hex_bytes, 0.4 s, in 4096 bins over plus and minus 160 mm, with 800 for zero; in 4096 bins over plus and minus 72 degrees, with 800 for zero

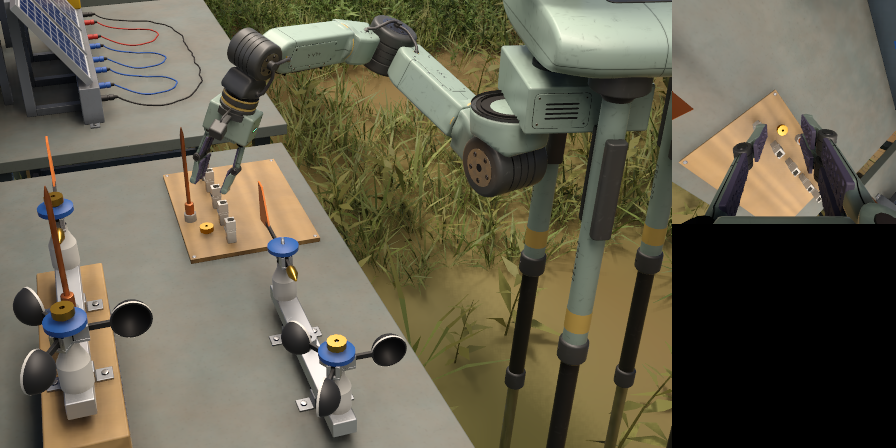R -225 710 1370, -35 93 1, -90 -34 28, 42. Base. Camera 859, 0 51 86, 100 1 0

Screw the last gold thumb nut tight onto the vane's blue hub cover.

66B8C7A78937745A6EA5D800800800
